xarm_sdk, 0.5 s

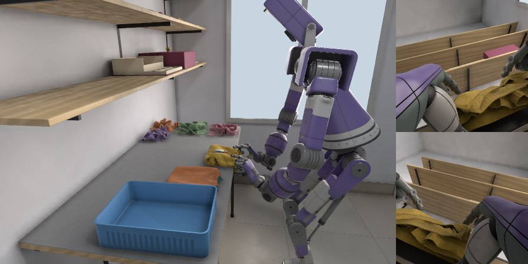R 388 -70 -1, 88 45 -14, 12 6 99, 54, tips 15 0 124, 15 94 125, 6 44 74, -10 40 66. L 390 57 0, 88 -45 -14, -12 6 -99, 54, tips 15 1 125, 15 -94 126, 6 -43 74, -10 -40 66. Base. Camera 314 1228 569, 20 -93 -32, -98 -20 -3
right.set_servo_cartesian([387.8, -70.0, -0.8, 98.0, 0.0, 116.8])
right.set_gripper_position(481)
right.move_thumb(14.7, -0.5, 124.3)
right.move_index(14.6, 94.0, 125.4)
right.move_middle(6.1, 43.7, 74.4)
right.move_ring(-9.9, 40.1, 66.0)
left.set_servo_cartesian([389.7, 56.9, -0.1, -98.0, -0.2, -117.3])
left.set_gripper_position(482)
left.move_thumb(14.7, 0.6, 124.6)
left.move_index(14.9, -94.3, 125.7)
left.move_middle(6.2, -43.4, 73.9)
left.move_ring(-10.0, -40.2, 66.1)
base.move(0.0, 0.0, 0.0)

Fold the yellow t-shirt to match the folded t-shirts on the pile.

right.set_servo_cartesian([387.2, -70.4, 14.0, 98.1, 0.0, 116.8])
right.set_gripper_position(477)
right.move_thumb(14.7, 0.5, 124.3)
right.move_index(14.7, 93.5, 125.4)
right.move_middle(6.1, 43.7, 74.5)
right.move_ring(-9.9, 40.0, 66.0)
left.set_servo_cartesian([389.1, 56.9, 15.2, -98.1, -0.1, -117.2])
left.set_gripper_position(474)
left.move_thumb(14.7, -0.4, 124.6)
left.move_index(14.9, -93.7, 125.8)
left.move_middle(5.9, -43.6, 73.7)
left.move_ring(-10.0, -40.2, 66.2)
base.move(0.1, 0.0, 0.0)
